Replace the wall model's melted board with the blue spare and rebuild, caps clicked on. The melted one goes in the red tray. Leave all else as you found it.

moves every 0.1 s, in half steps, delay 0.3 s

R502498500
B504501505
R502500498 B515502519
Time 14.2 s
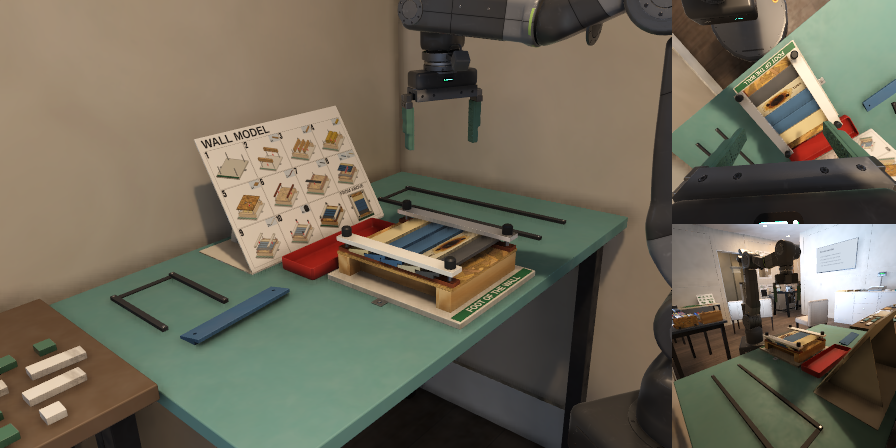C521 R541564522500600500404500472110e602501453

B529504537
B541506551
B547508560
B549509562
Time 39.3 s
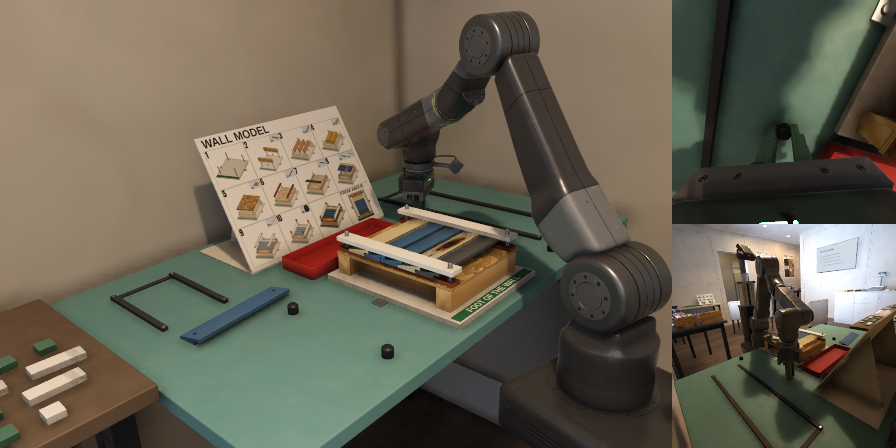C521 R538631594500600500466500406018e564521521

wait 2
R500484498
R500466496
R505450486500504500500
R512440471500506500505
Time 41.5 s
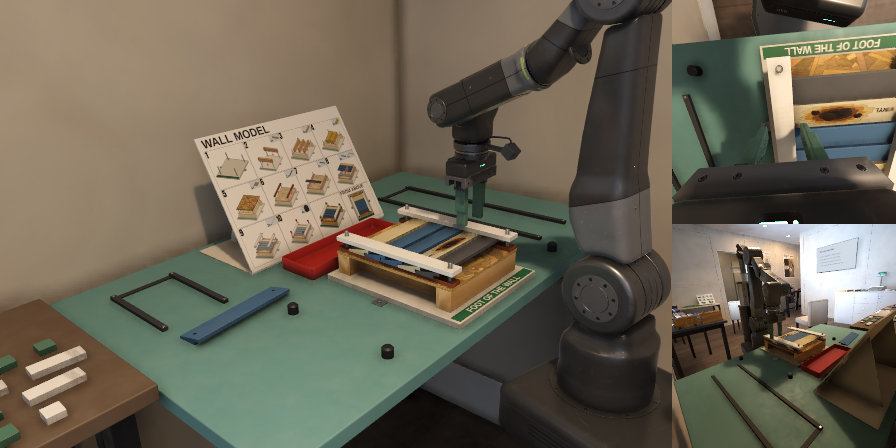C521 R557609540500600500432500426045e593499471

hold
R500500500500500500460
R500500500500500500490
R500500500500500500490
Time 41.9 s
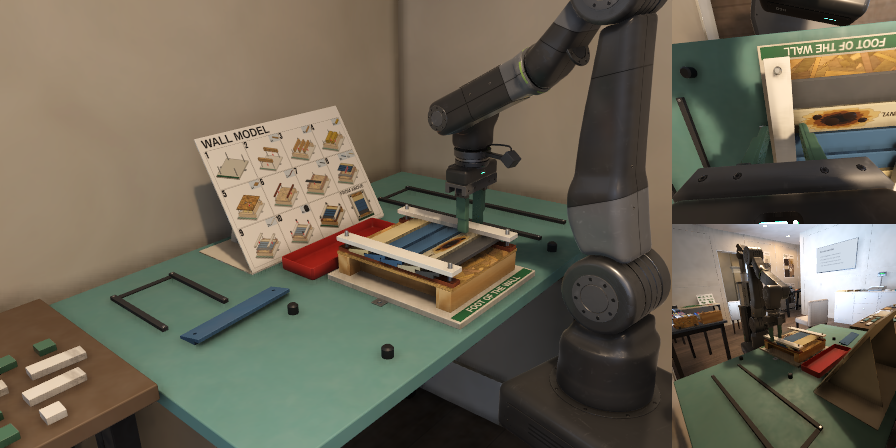C521 R558611540500600500432500426031e592499472

R500500500500500500490
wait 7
R500500502
hold
hold
R500492500
R500480500
R500468500
R502462504
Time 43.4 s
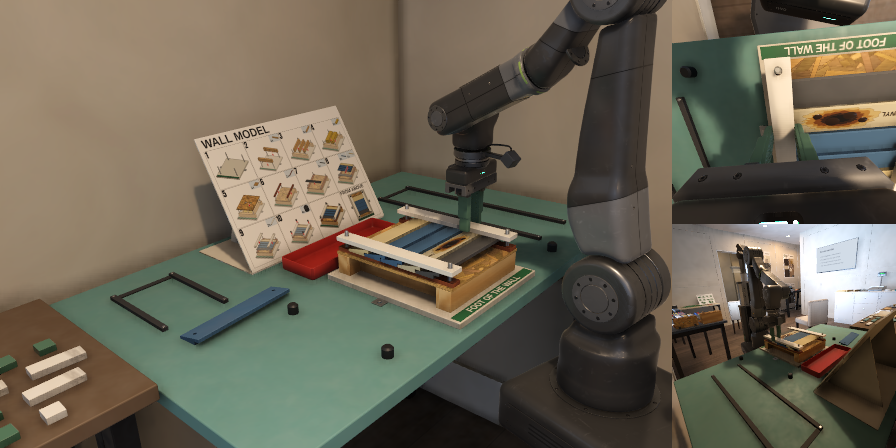C521 R558611540500600500432500426029e592499473

R513460515
R526464528
R536494537
R539528541
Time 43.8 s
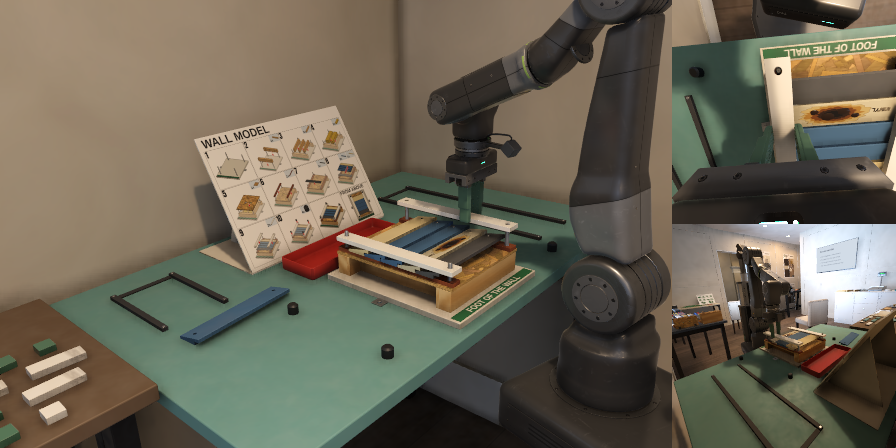C521 R558605540500600500432500426029e594499470

R539560543
R539580543
R539588543
R537584539
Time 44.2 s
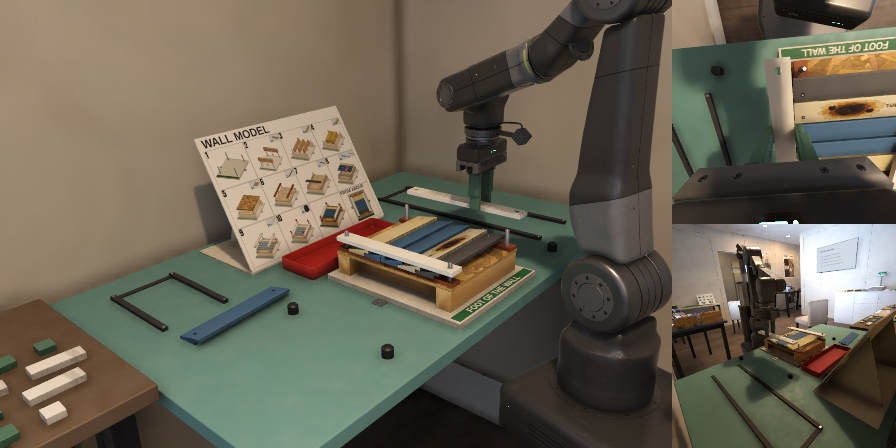C521 R564604547500600499432499426029e593499473

R532572532
R524556524
R513536511
R504520502500500500517
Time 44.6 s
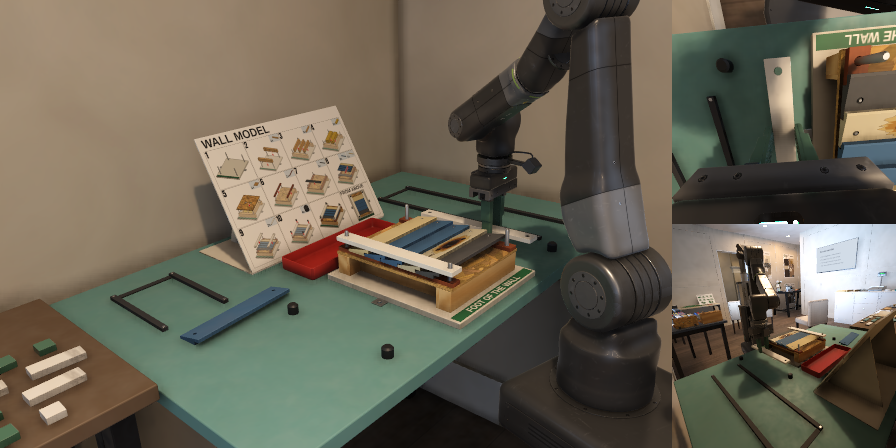C521 R572619556500600499432499426029e587502489

R500510500
hold
hold
hold
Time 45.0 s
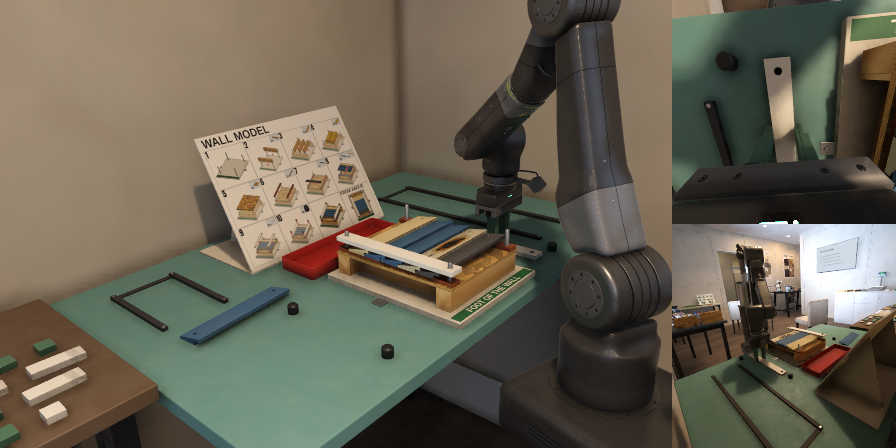C521 R576631560500600499432499426029e585505497

R500500498
hold
hold
hold
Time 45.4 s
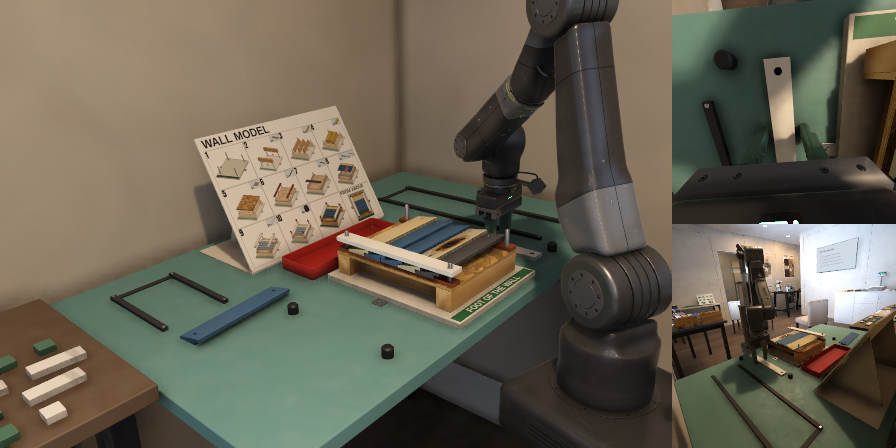C521 R576631560500600499432499426046e585505498

hold
hold
R500498498
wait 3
R500484498
R498466496
R485442483
R474426470
R467420462
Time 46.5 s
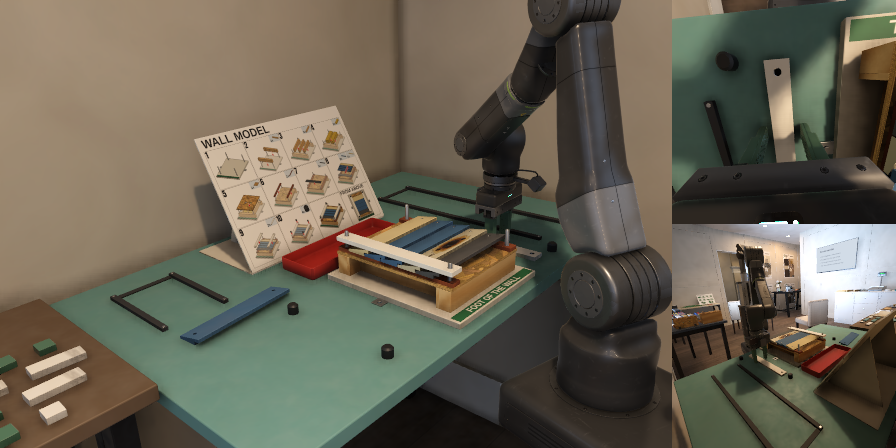C521 R576629560500600499432499426046e585504497

R463428459
R454452449500500500500
R442476436
R431488425
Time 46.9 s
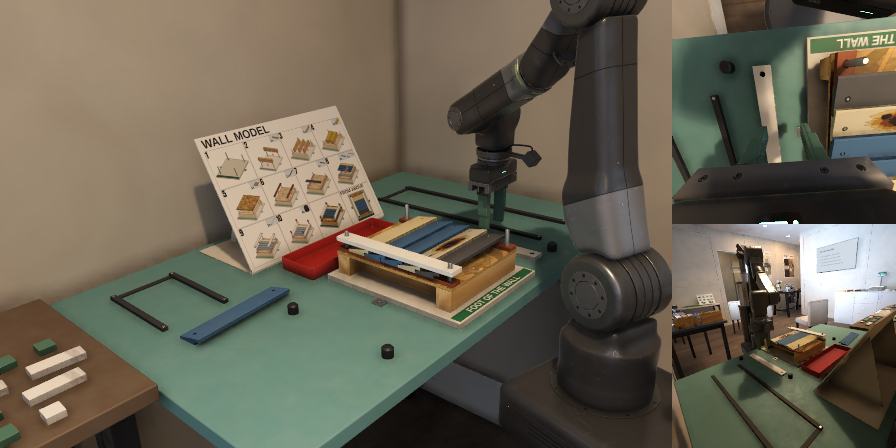C521 R570613554500600500432500426046e589501483

R426492417
R424492414
R424492414
R424492416
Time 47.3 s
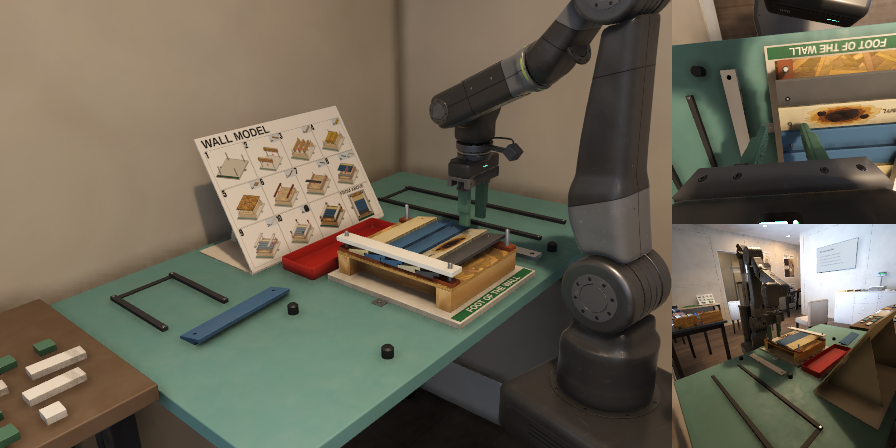C521 R557608539501600500432501426046e593499472

R424492416
R426494419
R431498425
R444512440
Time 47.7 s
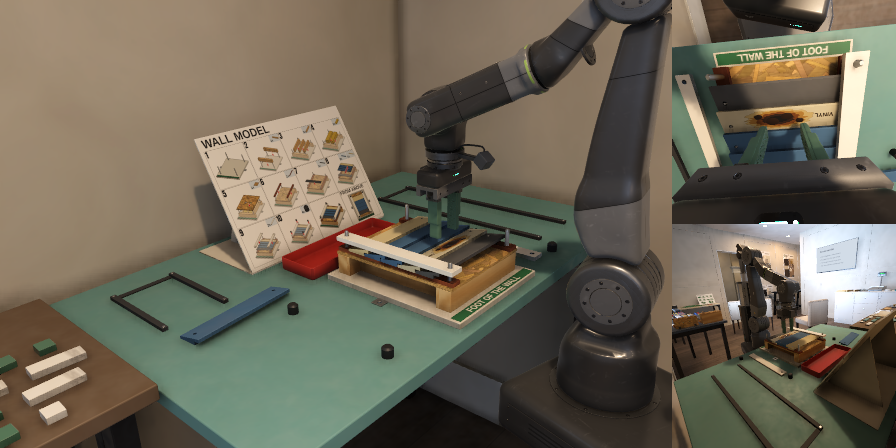C521 R540606521501600500432501426046e596499466

R461526457
R479528478
R493520491500500502460
R498510498500500502460
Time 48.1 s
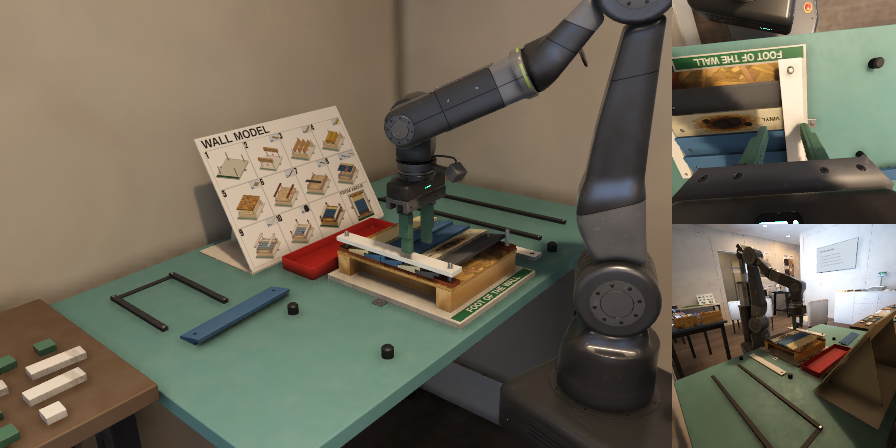C521 R527607506501600500432501426046e594499466

R500506500500500500460
hold
R500500500500500500470
hold
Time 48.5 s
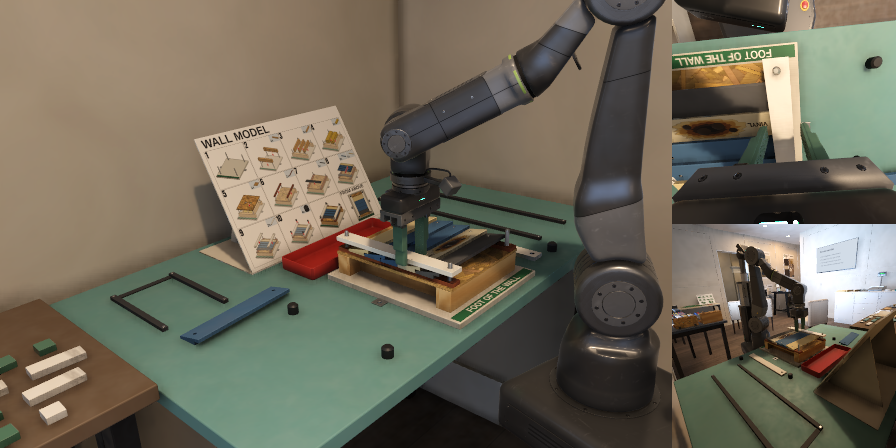C521 R525611504500600500432500426046e591499467

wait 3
R500490500
R500480500
R500468498
R498462496
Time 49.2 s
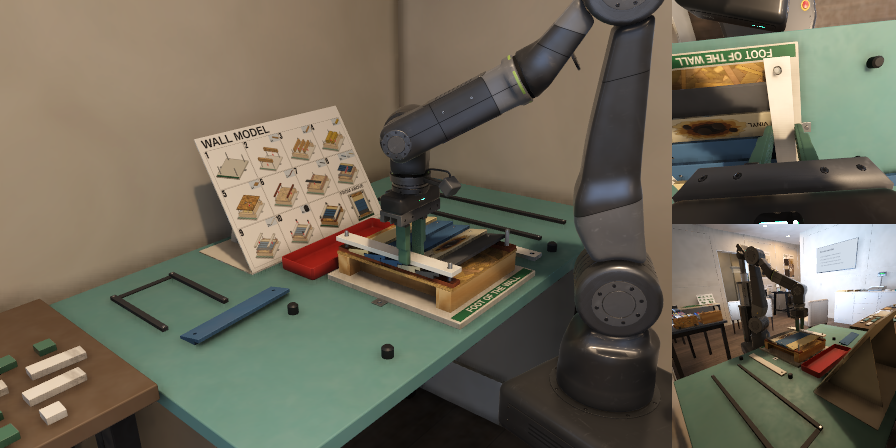C521 R525611505500600500432501426029e591499467

R487458481
R478466466
R471494458
R467530454
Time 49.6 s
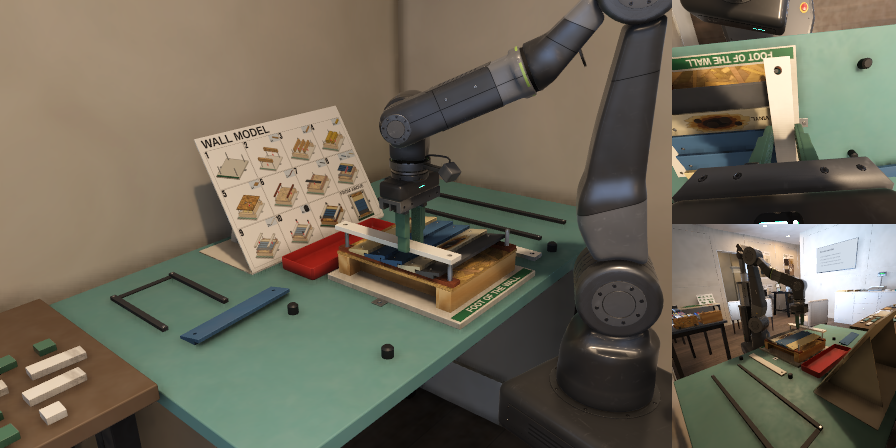C521 R525605504500600500432500426029e594499466

R465562451
R465580449
R465584449
R467582452
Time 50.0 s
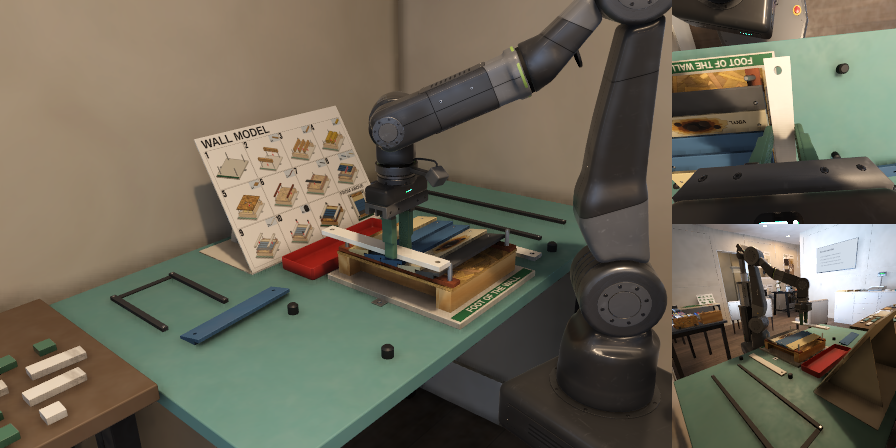C521 R518606494501600501432501426029e593499466

R473570460
R482556471
R491538485
R498522496500500500517
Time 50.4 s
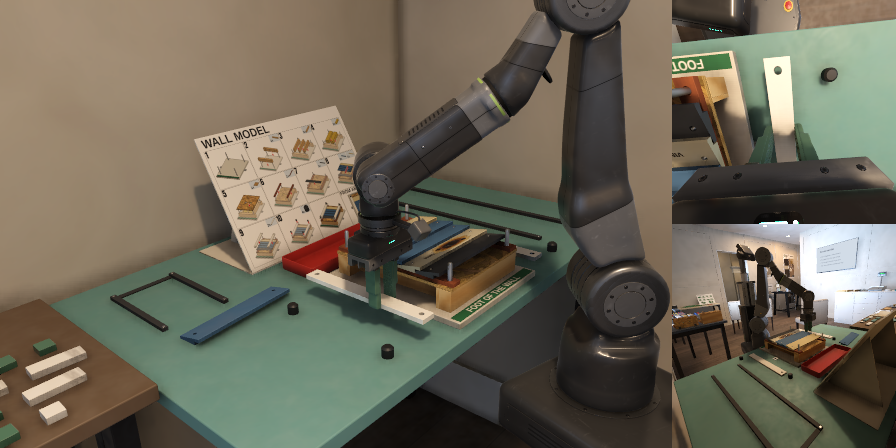C521 R511621485501600501432501426029e577501465

R502510500
hold
hold
hold
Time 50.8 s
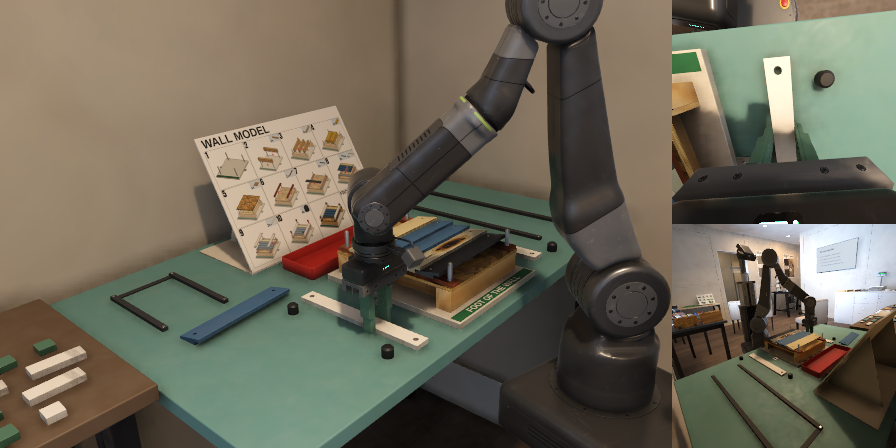C521 R508631481501600501432501426029e568503464

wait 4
R502500502
hold
hold
hold
R502484502
R502468504500502500500
R505448518500514500500
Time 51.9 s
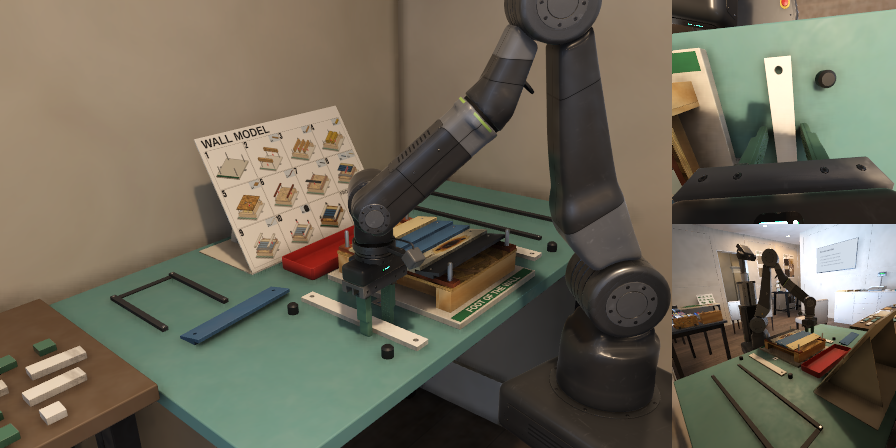C521 R509631481501600501432501426046e567503464

R507436537502526498514
R511430547502534498500
R510432551502536496500
R510448551502536496500
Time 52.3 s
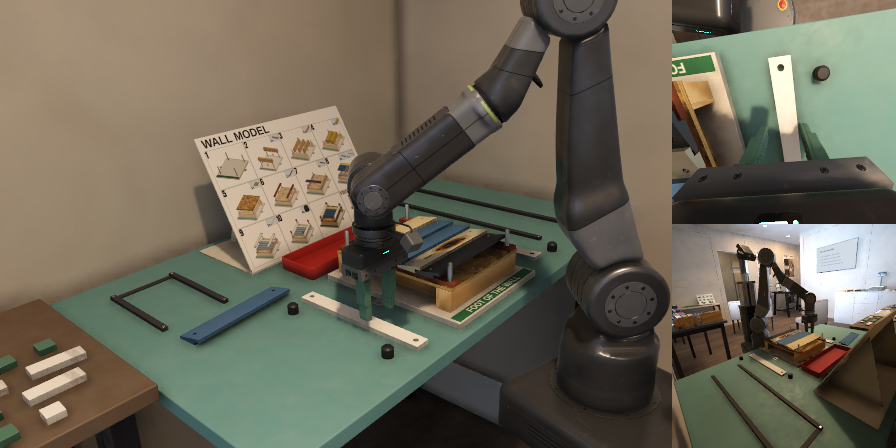C521 R509623484501600501427501431046e573502465

R510466551504536496500
R512482551502538494500
R510492551502538494500
R510496551502536496500
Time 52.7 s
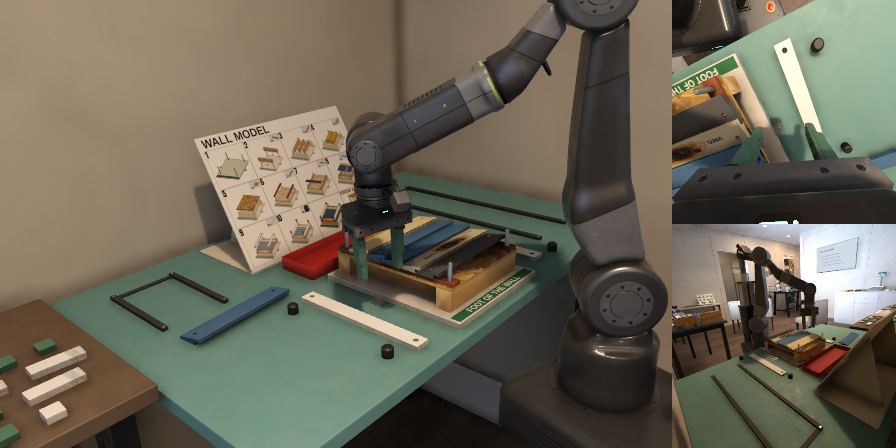C521 R511610495504600502412504453060e581500467

R510496551502536496500
R512494551500538496500
R510494551500538496500
R510494551500538496500
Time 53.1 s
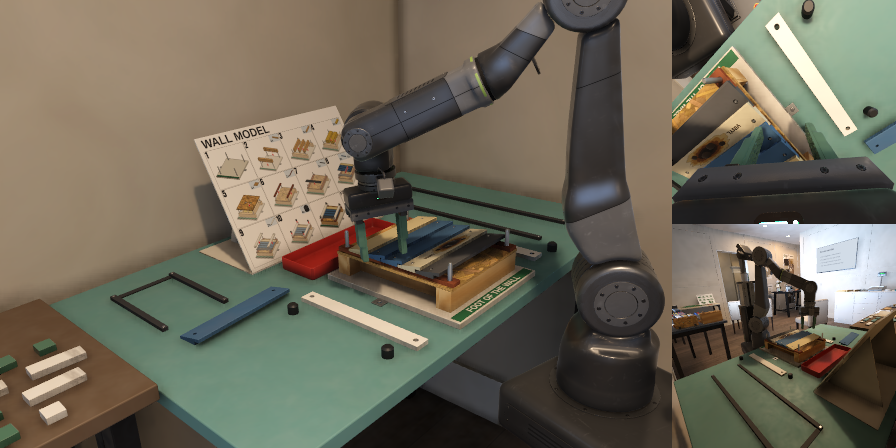C521 R513608506508600501402508480060e579501469

R510496551500538494500
R512496551500536494500
R511496549500536496500
R511494549500538496500
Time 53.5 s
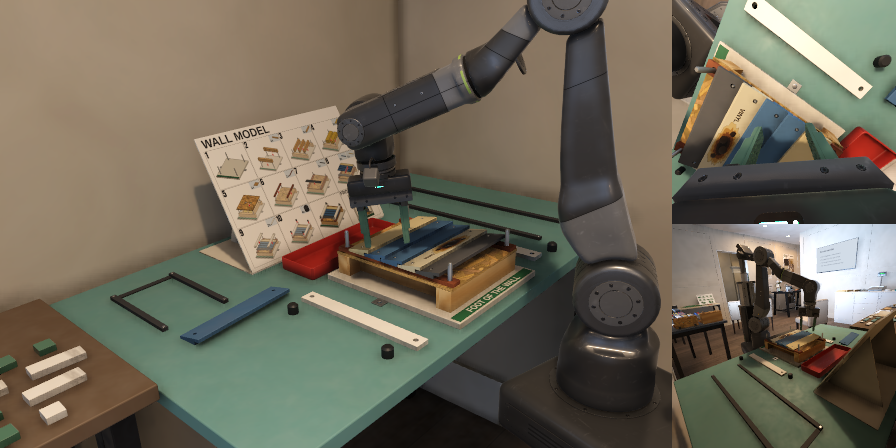C521 R515607515510599499401511505060e576501473

R511494549500538496500
R511496549498536496500
R511496549498536496500
R511504549498538496500
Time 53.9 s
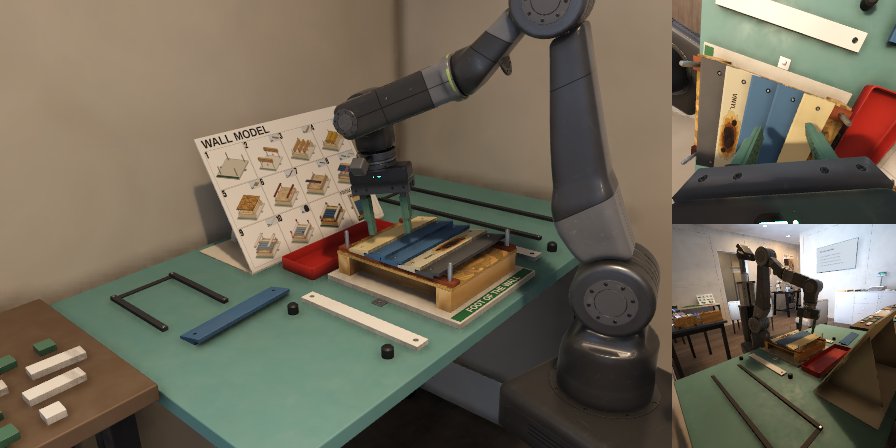C521 R518606528514599494408515536060e572503478

R511514545498536496500
R508530533498524498500
R505538516500512500500
R502530504
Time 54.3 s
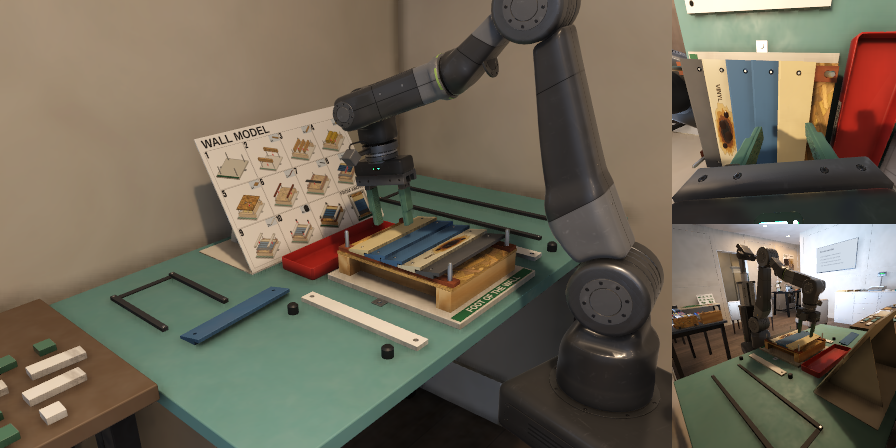C521 R519606537514598489420518557060e568505485

R502514500502502500480
R502506500
R502502498500500500500
hold
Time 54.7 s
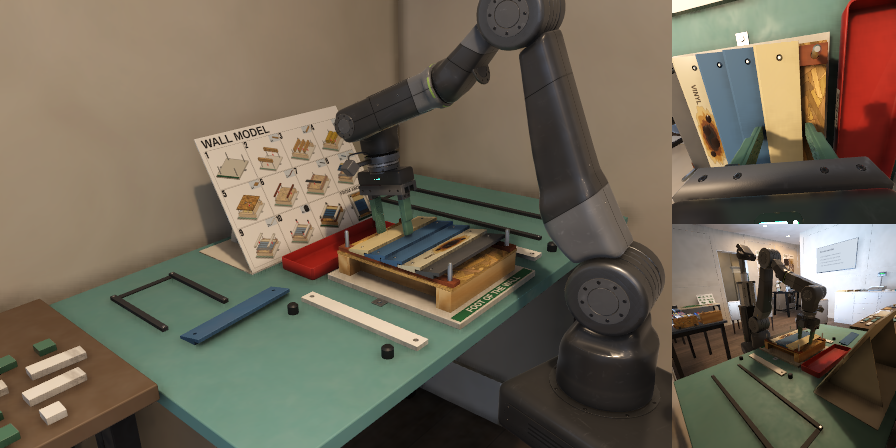C521 R520614542514598487428519566060e565507490

hold
hold
hold
hold
hold
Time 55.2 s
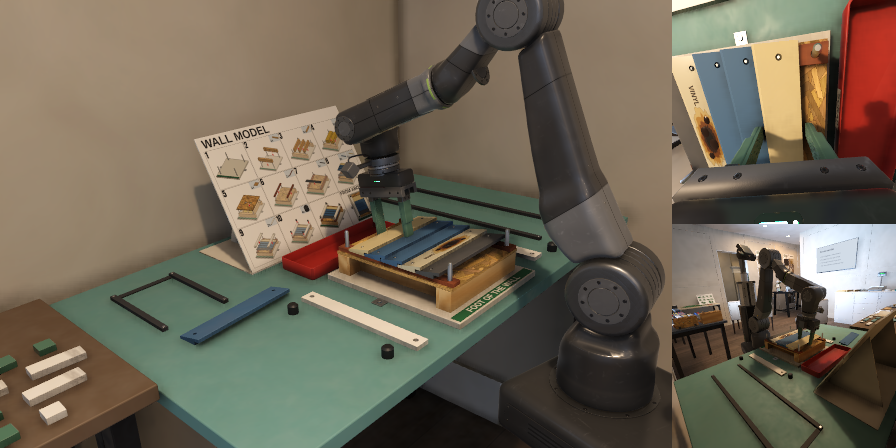C521 R520614542514598487428519567060e564508490

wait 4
R500490498
R502478498
R506462502
R509452511
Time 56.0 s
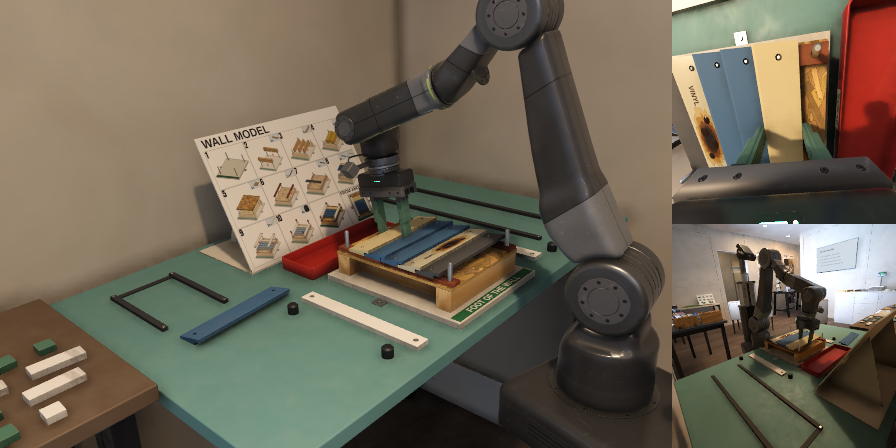C521 R520614542514598487428519567051e564508490

R520450527
R533456546
R545472565
R555486578
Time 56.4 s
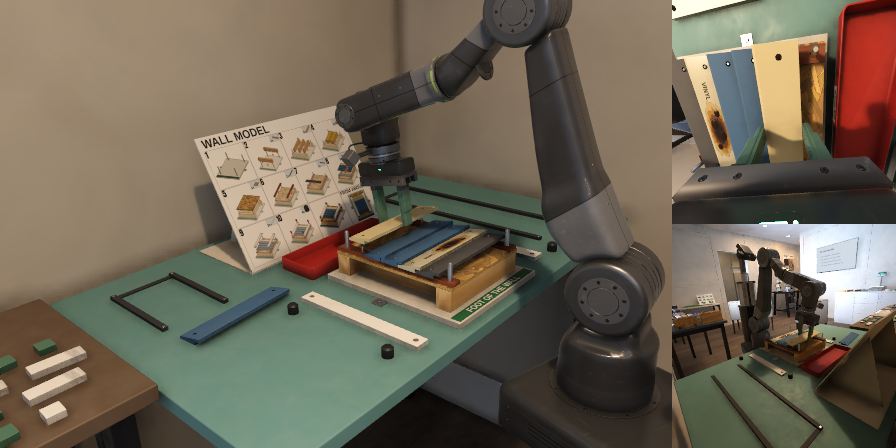C521 R521607543514598487428519567051e567506489

R558496584
R560498586
R562500587
R562502587
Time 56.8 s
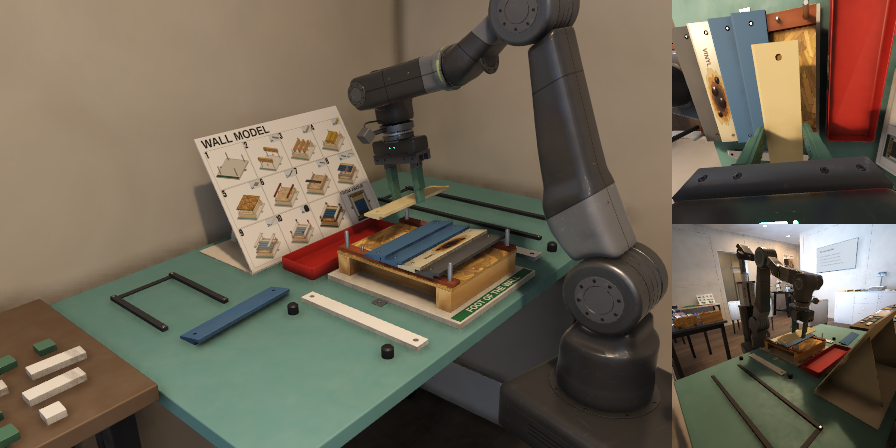C521 R530601556514598487428519567051e570507493

R558502584
R556504582
R551514574
R545526565
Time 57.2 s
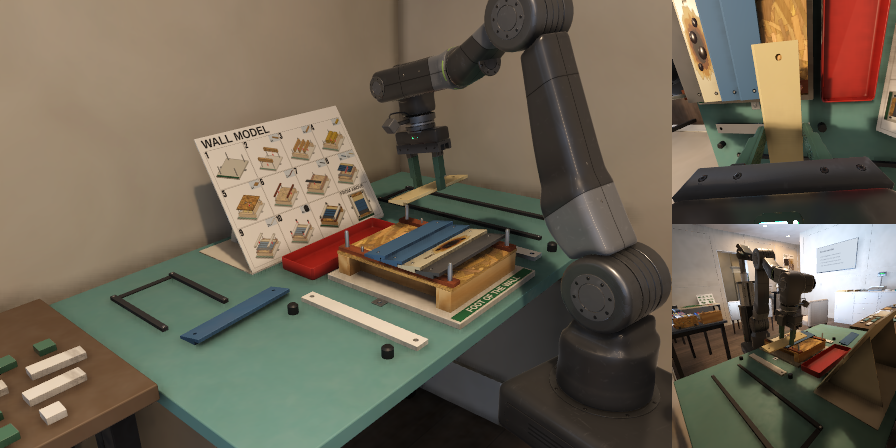C521 R543601575514598487428519567051e571510504

R546542563
R547552568
R549558572
R549558572
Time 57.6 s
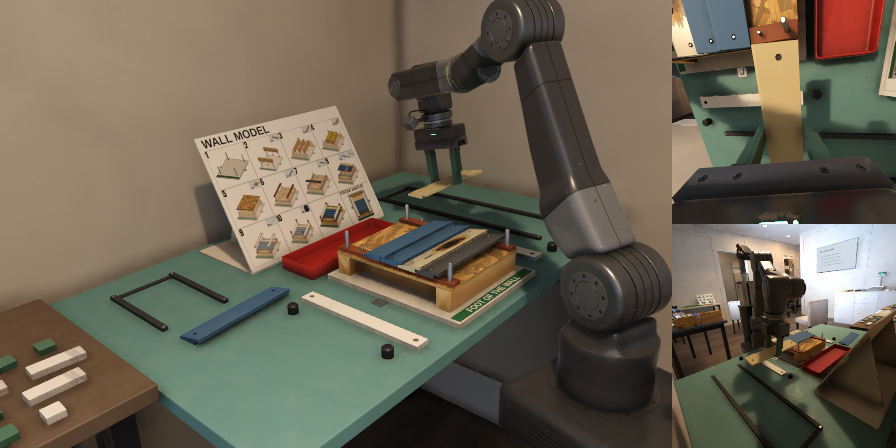C521 R554605592514598487428519567051e572516516

R547554568
R542548559
R529542540
R515536521
